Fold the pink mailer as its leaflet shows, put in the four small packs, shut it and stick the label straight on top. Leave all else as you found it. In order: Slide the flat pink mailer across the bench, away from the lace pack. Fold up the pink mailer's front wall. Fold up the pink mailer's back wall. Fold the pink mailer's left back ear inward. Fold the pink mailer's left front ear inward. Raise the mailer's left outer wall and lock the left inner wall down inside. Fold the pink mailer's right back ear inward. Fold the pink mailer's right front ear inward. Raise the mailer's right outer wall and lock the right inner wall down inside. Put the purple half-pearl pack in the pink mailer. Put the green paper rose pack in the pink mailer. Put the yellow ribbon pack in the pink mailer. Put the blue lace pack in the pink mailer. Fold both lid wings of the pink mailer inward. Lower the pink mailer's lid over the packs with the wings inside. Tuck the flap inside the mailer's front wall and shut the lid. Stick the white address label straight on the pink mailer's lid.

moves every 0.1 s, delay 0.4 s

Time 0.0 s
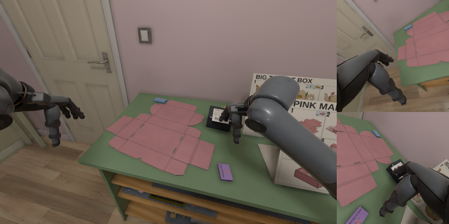C535 R556587347499600500497500600096t517487622i529606624m506607625r482607621e613588269 L423571328499600499503499400096t517513622i529394623m506393625r482393621e375537228

hold
R499500500
R498500501 L501500500 B500500498
R498500501 L502500501 B500500496
R498500501500499500500 L503500502500501500500 B500500493
R497500501 L504499503 B500500491
R495500502500499500500 L504499503500501500500 B500500489
R493500503500499500500 L504500502500501500500 B500500488
R491500504500498500500 L503501502500501500500 B500500486
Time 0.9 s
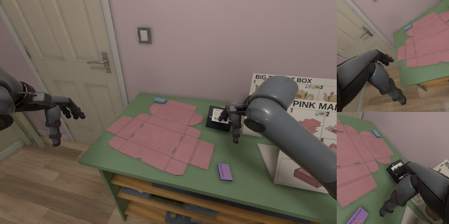C535 R556587348499600500497500600096t517487622i529606624m506607625r482607621e613588270 L423571328499600499503499400096t517513622i529394623m506393625r482393621e375536228

R490500504500497500500 L503500502 B500500485
R488500504500497500500 L503500501500501500500 B500500483
R486499505500497500500 L503500501 B500500482
R484500506500497500500 L502500501 B500500481
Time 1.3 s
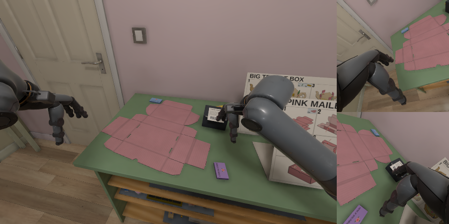C535 R553587349499600500495500600096t517487622i529606624m506607625r482607621e612588272 L425571329499600499502499400096t517513622i529394623m506393625r482393621e376535230

R483500506500497501500 L502500502 B500500480
R482500506501496501500 L502500502500501500500 B500500479
R482500505501496500500 L502500501 B500500478
R481500505500496500500 L502499501 B500500477
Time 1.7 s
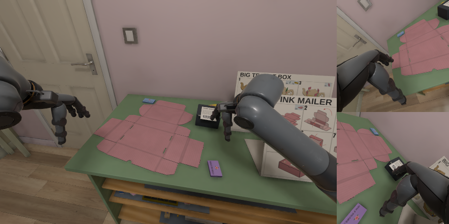C535 R549587350500600500491500600096t517487622i529606624m506607625r482607621e610588275 L426571330499600499501499400096t517513622i529394623m506393625r482393621e376534232

R479500506500496500500 B500500477
R478500506500495500500 L501500500 B500500476
R478500505500495500500 B500500476
R478500504500495500500 B500500476
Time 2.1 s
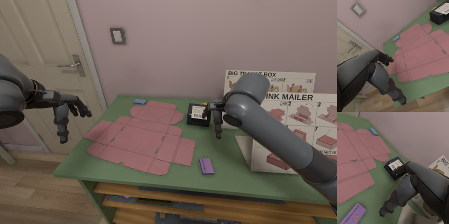C535 R540587353499600500485499599096t517487622i529606623m506607625r482607621e605587281 L427571331499600499500499400096t517513622i529394623m506393625r482393621e376534232

R477499504500495501500 L500500500 B500500477
R476499504500496501500 B500500477
R476500504500496500500 L499500500 B500500478
R477500503501495500500 B500500478
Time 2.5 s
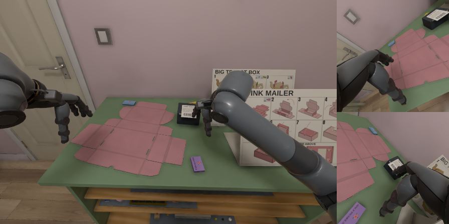C535 R531587356500600500478500598096t517487622i529606623m506607625r482607621e600587287 L428571331499600499500499400096t517513622i529394623m506393625r482393621e377533232

R479500503501495500500 L499500499 B500500479
R479500502500496500500 B500500480
R479500502500496500500 L499500499 B500500481
R480500501500496500500 L498500499 B500500482
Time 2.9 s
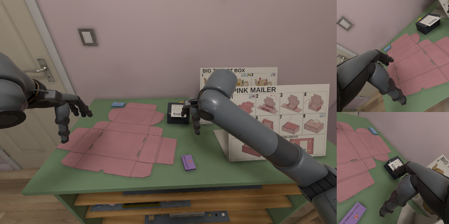C535 R520587357499600500471500596096t517487622i529606623m506607625r482607621e594586292 L428571331499600499500499400096t517513622i529394623m506393625r482393621e376533232

R481499501500496501500 L497500498500499500500 B500500484
R483500501500496501500 L497499498 B500500486
R484500500500497500500 L498499498 B500500487
R486500500500498500500 L498500498500499500500 B500500488
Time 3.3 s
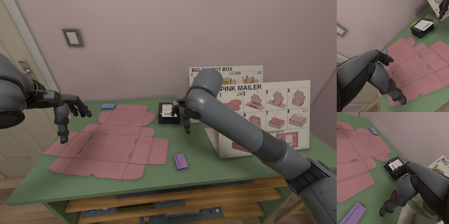C535 R510587358500600500465500593096t517487622i529606623m506607625r482607621e588585297 L427571331499600499500499400096t517513622i529394623m506393625r482393621e376534232

R487500500500498500500 L497500498 B500500490
R489500500500498500500 L497500498 B500500493
R490500500500498500500 L497500498500499500500 B500500495
R491500499500498500500 L496500497 B500500496
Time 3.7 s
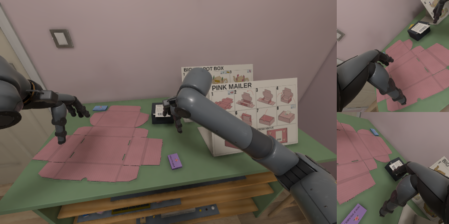C535 R503587359499600500459500591096t517487622i529606623m506607625r482607621e583585299 L426571330499600499501499400096t517513622i529394623m506393625r482393621e376535231

R494499499 L496500497
R496499500501499500500 L497500498500499500500
R497500500 L498500498
R497500500500499500500 L498500499
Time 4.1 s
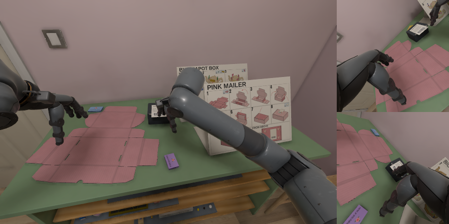C535 R497587359499600499457500590096t517487622i529606623m506607625r482607621e579584301 L425571329499600499502499400096t517513622i529394623m506393625r482393621e376535229

R499500500
R500500500
hold
hold
